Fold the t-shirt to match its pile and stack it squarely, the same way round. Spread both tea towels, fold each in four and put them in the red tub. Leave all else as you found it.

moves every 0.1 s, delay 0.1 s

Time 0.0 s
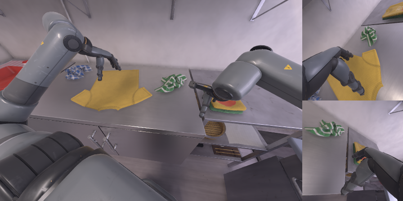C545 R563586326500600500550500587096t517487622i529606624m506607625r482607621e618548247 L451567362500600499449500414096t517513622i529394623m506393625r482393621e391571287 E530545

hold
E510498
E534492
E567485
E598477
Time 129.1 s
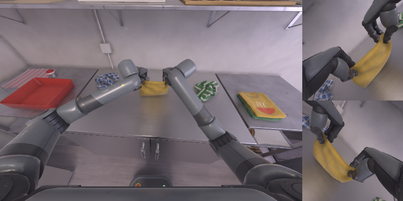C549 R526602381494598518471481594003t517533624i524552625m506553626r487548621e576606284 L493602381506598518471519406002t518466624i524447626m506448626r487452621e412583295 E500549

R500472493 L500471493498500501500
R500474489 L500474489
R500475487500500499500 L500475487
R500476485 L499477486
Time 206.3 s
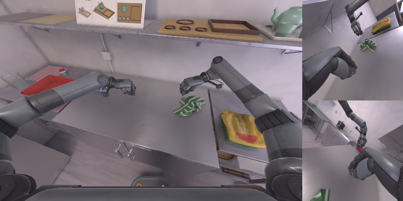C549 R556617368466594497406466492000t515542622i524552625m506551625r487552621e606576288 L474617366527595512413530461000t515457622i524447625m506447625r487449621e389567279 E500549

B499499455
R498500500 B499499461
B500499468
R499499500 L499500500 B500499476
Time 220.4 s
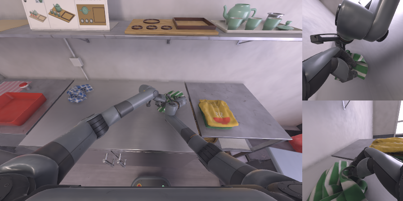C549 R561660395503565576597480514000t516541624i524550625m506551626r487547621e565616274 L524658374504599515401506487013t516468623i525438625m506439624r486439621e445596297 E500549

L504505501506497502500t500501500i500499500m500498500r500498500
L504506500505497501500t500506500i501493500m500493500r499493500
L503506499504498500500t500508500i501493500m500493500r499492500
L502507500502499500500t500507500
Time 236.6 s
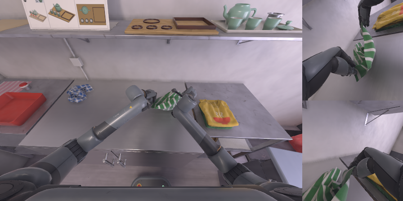C549 R560625375489581557576470557000t515542623i524550625m506552626r487547621e586619256 L505632362509599514439517422000t516461625i524446626m506447627r487452621e423611275 E500549

R495480489493488494500 L481474491504492497500
R495480489495489494500 L483474492504493498500
R496481489497490494500e515491501 L485475493504494498500
R495480489499490494500 L487477494503495498500
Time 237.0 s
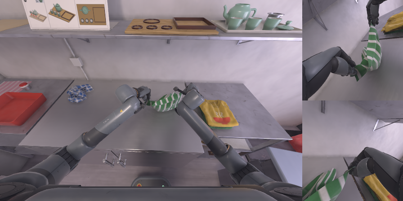C549 R558616370487587548562469572000t515542624i524550625m506552626r487547621e592616256 L496620358512597521450524417000t516461625i524446626m506447627r487452621e418612269 E500549

R494480489501490495500 L487476495503496498500
R494480489502491495500 L487476494504496498500
R494480490502491495500 L487476494504496499500
R494480490502491494500 L487477494504496499500
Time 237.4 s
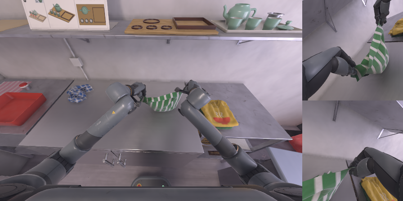C549 R555609365488588546550465579000t515542624i524550625m506552626r487547621e597613255 L491611356513596526456529415000t516461625i524446626m506447627r487452621e415613265 E500549

R493480490502491495500 L488477495503497499500
R493481491502492495500 L489478496503497499500
R493481491502492495500 L490478496504496499500
R493481491502492495500e511490503 L490479495504496499500
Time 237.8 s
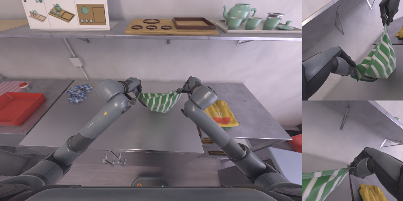C549 R552599360489587548534458584000t514542623i524550625m506552626r487547621e601610255 L485600353514593533461536415000t516461625i524446626m506447626r487452621e413612264 E500549

R493480491501492495500 L490479496503496498500
R493481491501492495500 L491480496503497498500
R493482492502492496500 L492480497503497499500
R493482492502492496500 L492481497503496499500
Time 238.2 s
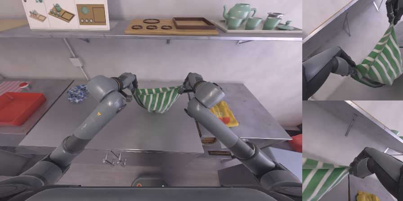C549 R549591356490587548520454586000t514542623i524550625m506552626r487547621e605606257 L480591352514591539467541415000t516461625i524446626m506447626r487452621e412611264 E500549

R493482492501493495500 L493482497503497499500
R493482493501493496500 L493483498503497499500
R494484493501493496500 L493483498503497499500
R494484494502493496500 L494484498503497499500
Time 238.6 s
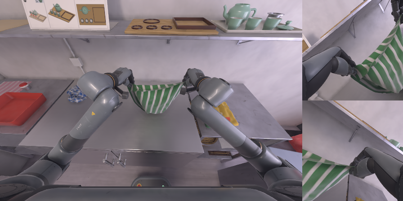C549 R546584353491586549509451587000t514542623i524549625m506552626r487547621e608603259 L477584351514589543471545415000t516461625i524446626m506447626r487452621e412611265 E500549

R493485494502494496500e493504506 L495486498502497499500e497496505
R493485494501494497500e464529507 L496487499502497499500
R493485495501495497500e438543508 L496487499502498500500
R493487495501495497500e432538508 L496488499502498499500
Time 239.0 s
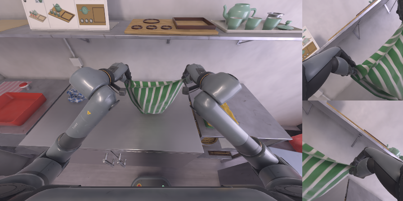C549 R543576350491586551496449586000t514543623i524549625m506552626r487547621e602607262 L474576350513587547477549416000t516461625i524446626m506447626r487452621e411609267 E500549

R493489495501495497500e438525508 L496489500502498499500
R495489496501496497500e447515509 L497489500502498499500
R497490496501496497500e457507508 L498490499502498499500
R499494497e476503504 L500494499
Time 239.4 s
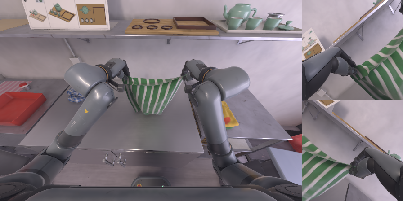C549 R541571348491585551488448584000t514543623i524549625m506552626r487547621e575619265 L473571350512586550480551417000t516461625i524446626m506447626r487452621e412608270 E500549

R499498499 L500498500
hold
L500500500
hold
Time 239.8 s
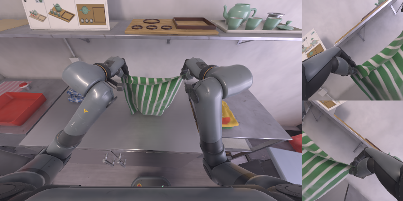C549 R540570348491585552486448584000t514543623i524549625m506552626r487547621e569620266 L473570350512585551481552417000t516461625i524446626m506447626r487452621e412608270 E500549

hold
hold
hold
hold
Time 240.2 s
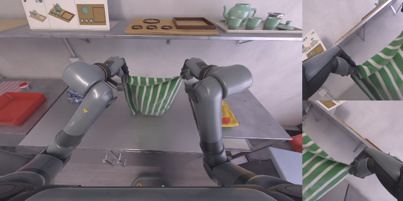C549 R540570348491585552486448584000t514543623i524549625m506552626r487547621e569620266 L473570350512585551481552417000t516461625i524446626m506447626r487452621e412608270 E500549

hold
hold
hold
hold
